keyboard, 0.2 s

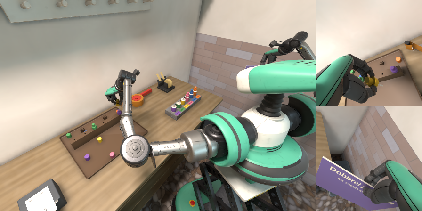R 681 375 855, 0 100 0, -1 0 100, 0, tips 16 39 124, 25 52 125, 6 53 125, -10 43 56, -22 42 51. L -221 498 635, -1 100 1, 89 1 -46, 17, tips 15 -30 124, 24 -64 125, 5 -62 125, -10 -42 56, -22 -41 51. Base. Camera 717, 1 63 77, 100 -2 0

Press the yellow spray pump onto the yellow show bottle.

L> d42 r3 w22 e3 x15
